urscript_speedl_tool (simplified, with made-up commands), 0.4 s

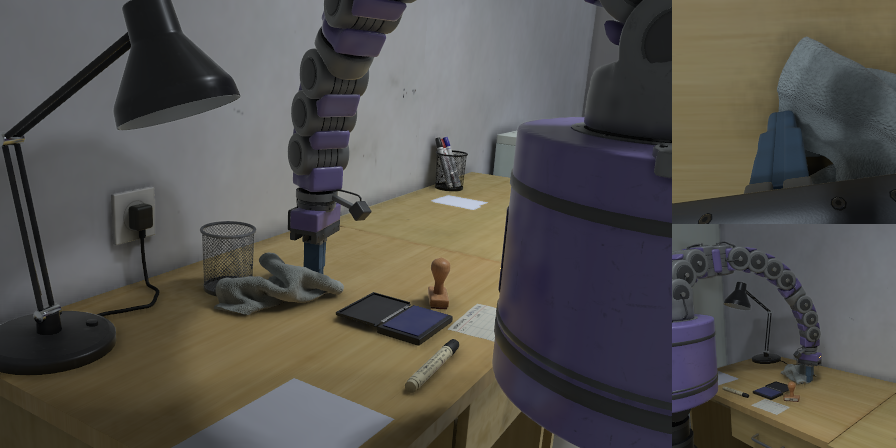R -21 403 1122, 0 100 0, -40 0 -92, 0. Camera 1172, 1 27 96, 100 -4 0

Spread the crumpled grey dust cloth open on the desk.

speedl(in_tool([0.000, -0.002, -0.014, 0.00, 0.01, -0.02]), a=5)
rq_move(254)
